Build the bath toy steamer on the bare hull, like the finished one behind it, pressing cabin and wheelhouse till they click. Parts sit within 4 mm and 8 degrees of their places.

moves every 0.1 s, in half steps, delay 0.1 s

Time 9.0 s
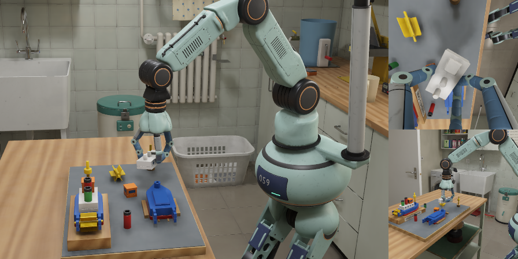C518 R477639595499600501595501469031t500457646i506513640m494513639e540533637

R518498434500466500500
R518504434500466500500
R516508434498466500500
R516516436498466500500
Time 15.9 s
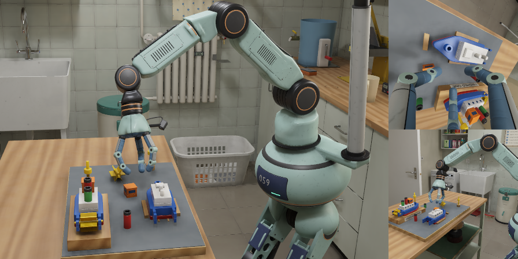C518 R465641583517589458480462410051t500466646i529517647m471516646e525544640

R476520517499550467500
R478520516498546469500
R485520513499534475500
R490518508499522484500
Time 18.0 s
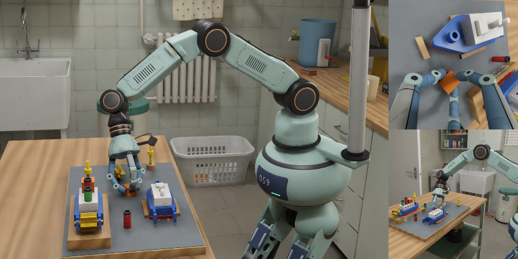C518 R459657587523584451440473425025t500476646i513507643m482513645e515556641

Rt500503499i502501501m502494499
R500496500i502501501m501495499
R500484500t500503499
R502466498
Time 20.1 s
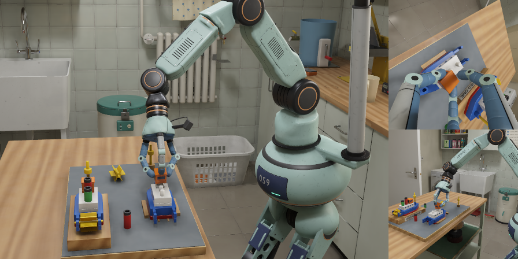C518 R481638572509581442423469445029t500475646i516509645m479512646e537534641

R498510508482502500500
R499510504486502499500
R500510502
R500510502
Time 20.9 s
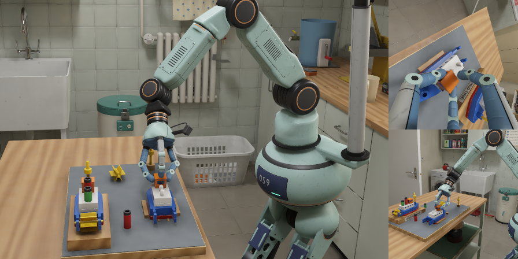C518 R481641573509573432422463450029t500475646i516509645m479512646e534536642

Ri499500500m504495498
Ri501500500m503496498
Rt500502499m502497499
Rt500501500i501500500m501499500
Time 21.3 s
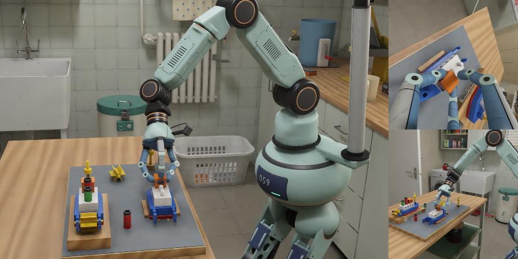C518 R481642573509573432422463450029t500475646i516509645m479512646e534536642

R500498498t500499500i501501500m499500500
Rt500497500i502502500m497501500
R500498500500500502500t500495500i504503500m495502500
Rt500493500i509505501m494503500
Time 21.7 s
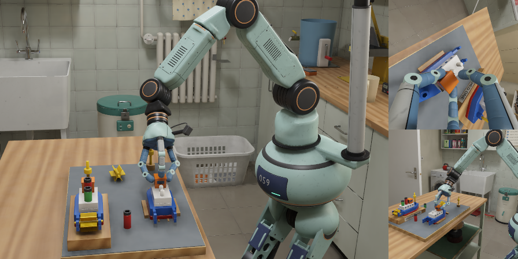C518 R481641573509573432422463450033t500473646i518510645m477513647e534535642

Rt500496500i508505501m496503500
Ri506504501
R498496500i504502501
R500484500
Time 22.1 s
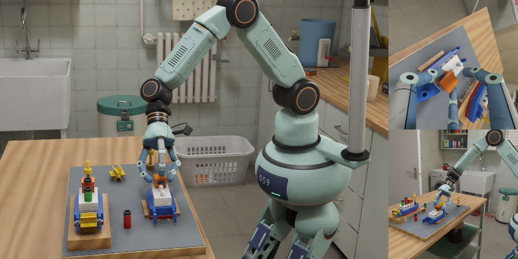C518 R481641573509573432422463450047t500468646i526515646m472516647e534535642

R500470500t500505500i496497500m505497500
R500464500t500511500i490494500m510494500
R500466500502500500500t500511500i490494500m510494500
R500480500510500500500t500511500i490494500m511494500
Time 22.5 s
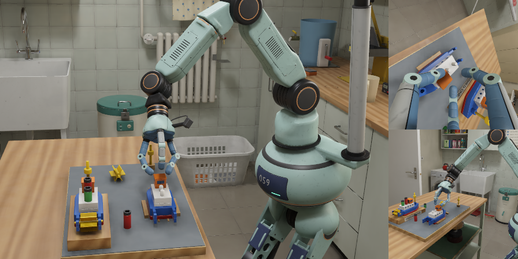C518 R481634573509573433422463450030t500478646i520511647m480512647e537532643

R500494500522500503500t500504498i494496497m507496497
R500504498530500502500t500519491i476486485m525486485
R500504498536500504500t500504498i494497497m506496497
R498504500538500506500t500516492i480489487m520488486
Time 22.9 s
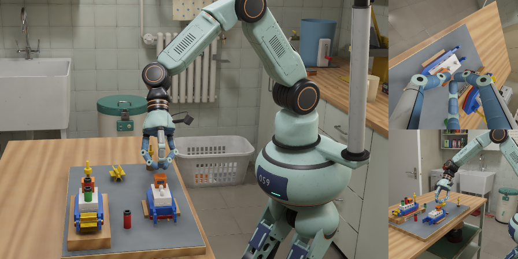C518 R481634573507586449423472443000t500490642i506502641m494503641e540531641

R498504500540500506500t500495505i506505506m493504506
R498506500540500506500t500497502i501502502m500501502
R498506498540500506500t500495504i506505505m494505505
R498506498538500504500
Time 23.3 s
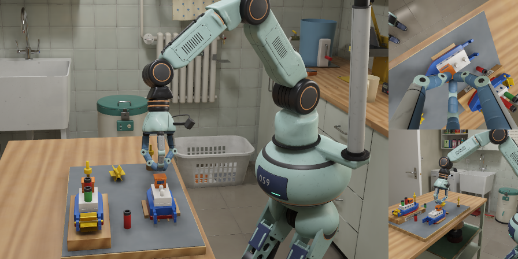C518 R481635573504596471424484437004t500488645i508504644m492504644e541532637

R498504500536500506500m496503502
R498504500532500505500
R500504500526500503500
R500510500516500503500
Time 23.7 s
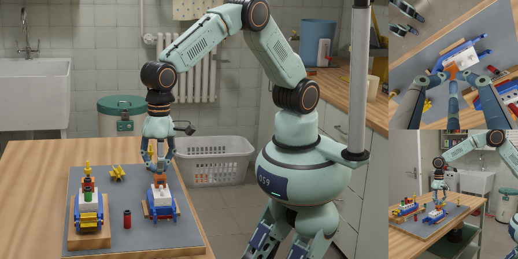C518 R481636574501600496424498435012t500485647i512507647m488507647e540536630

R500516500
R500518500500500500500
R500518500
R500522500i501500500
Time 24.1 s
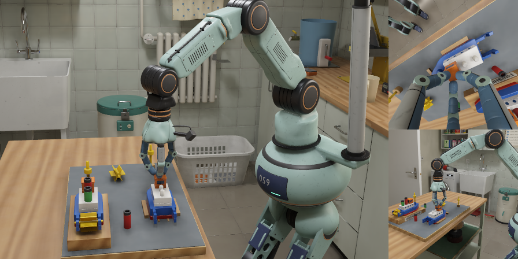C518 R481639574500600500424500435012t500486647i512507647m488507647e540539627

R500528500
R500528500
Rt500499500
hold
Rm499499501
R500524500m500499500
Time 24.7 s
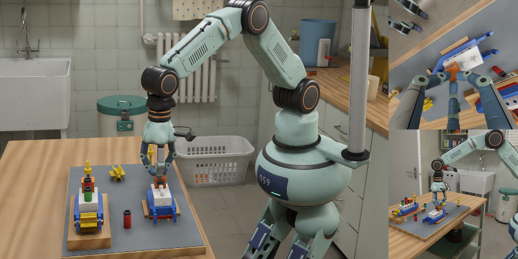C518 R480639574499600500424499435013t500485646i512507646m488507646e539539627

R500508500t500498500i502500500m499500500
R500492498500502500500t500495501i505503501m495502501
R498480491501508504500t500492501i507504501m493504501
R496472481500514510500i506504501
R488480461500528520500t500495500i505503500m495503500
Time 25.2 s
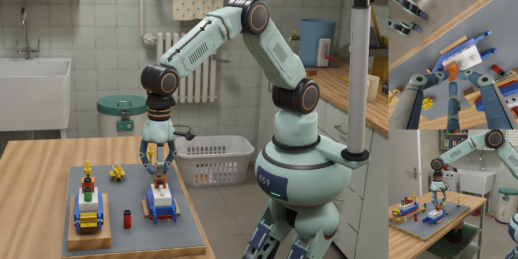C518 R480637573498600500422499437022t500481646i516509646m484509647e540538627

R482492443500540529500
R480500432499548535500
R479506428494552540500
R476512429489550541500
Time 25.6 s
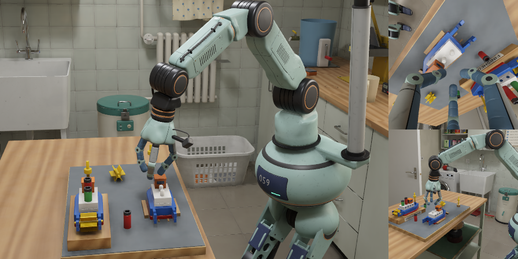C518 R476635562480598503410483460032t500476646i521512646m479512647e543540621

R474518431487548540500
R472526431485546542500
R471534436483540539500
R477538456486528528500
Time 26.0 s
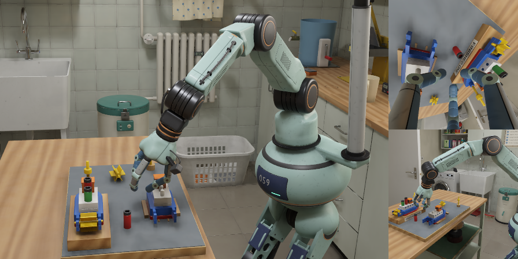C518 R469639546452587508413451500032t500476646i521512646m479512647e544553607

R483536476490516516500
R490522490
hold
R500500502500500502500
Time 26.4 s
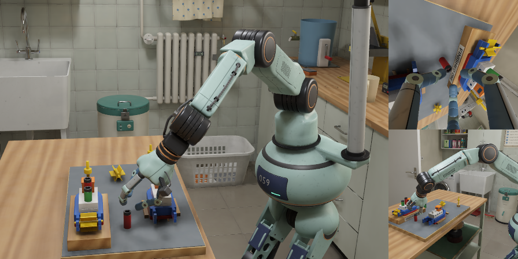C518 R466645541444582509419443512032t500476646i521512646m479512647e543558604

R500500502
hold
R500504500
R502514502
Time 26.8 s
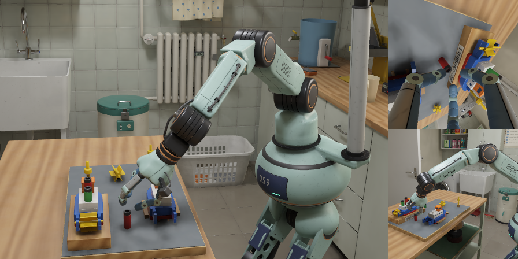C518 R466645541443582509419442512032t500476646i521512646m479512647e544558604

R501524504500502498500
R497530503
R493532503t500505500i496498500m504498500
R491532502
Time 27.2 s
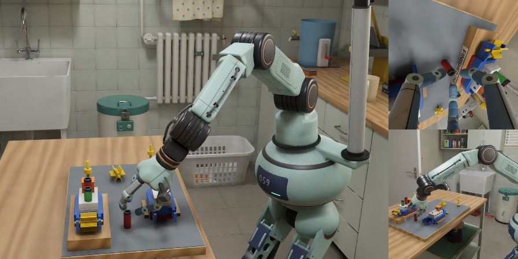C518 R466649542444582510419443513032t500476646i521512646m479512647e543560603

R491528502t500505500i496498500m504497500
R494514501t500505500i496497500m504497500
Rt500505500i496497500m504497500
R500500500t500505500i496497500m505498500
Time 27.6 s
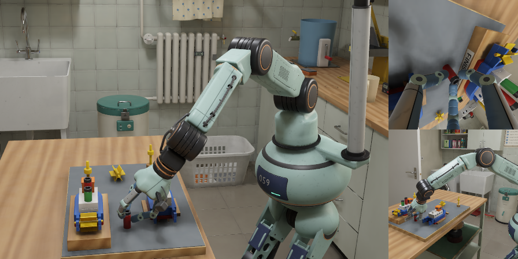C518 R464654542444582510419443513021t500482647i516510647m483509647e541563602

Rt500501499i498499499m502499499
R500498500t500504497i494497496m507497496
R502484502t500507496i489494494m511494494
R505464507500498498500t500509496i487493493m513493493
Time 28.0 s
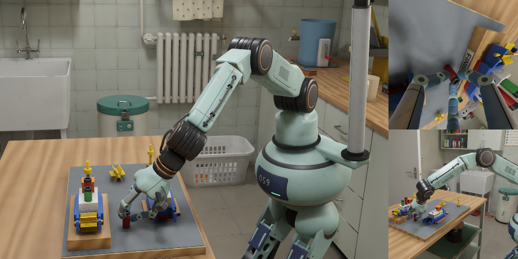C518 R464654542444582510419443513016t500486645i515508646m486508646e541562602

R514440519502492492500t500507497
R522422533501488486500m512495494
R529410545501486484500i487495494
R534412550502482480500m512496494
